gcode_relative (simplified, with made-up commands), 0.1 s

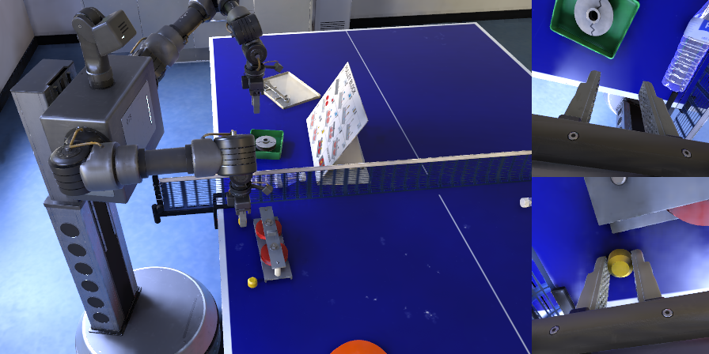R 404 32 15, 0 0 -100, 29 -96 0, 26. L 399 380 232, 0 0 -100, 26 -96 0, 44. Camera 657 -1144 1160, -11 77 -63, 99 14 -1

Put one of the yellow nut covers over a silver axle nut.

T1 G91 G1 X-0.2 Y-0.3 Z5.9 A0.0 B0.0 C0.0 S16.1
